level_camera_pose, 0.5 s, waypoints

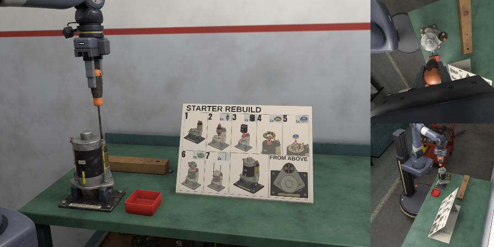R -252 125 886, 0 100 -1, 19 0 98, 31. Camera 495, -1 27 96, 100 2 0
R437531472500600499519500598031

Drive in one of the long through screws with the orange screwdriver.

R437531472500600499586501550023
